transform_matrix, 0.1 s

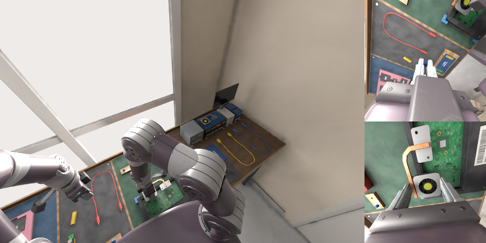R 318 11 872, 1 0 -100, -99 -12 -1, 73. L 344 230 1042, 1 0 -100, -92 -40 0, 11. Base. Camera 16 -33 1640, 64 -30 -71, -43 -91 0
right matrix: 0.123 -0.992 0.011 0.318 -0.992 -0.123 -0.001 0.011 0.002 -0.011 -1.000 0.872; gripper: 0.073
left matrix: 0.401 -0.916 0.005 0.344 -0.916 -0.401 0.000 0.230 0.002 -0.005 -1.000 1.042; gripper: 0.011
base: 0.000 0.000 0.000

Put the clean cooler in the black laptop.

right matrix: 0.142 -0.990 0.002 0.296 -0.990 -0.142 0.001 0.010 -0.001 -0.002 -1.000 0.872; gripper: 0.063
left matrix: 0.401 -0.916 0.007 0.344 -0.916 -0.401 0.001 0.229 0.002 -0.007 -1.000 1.042; gripper: 0.000
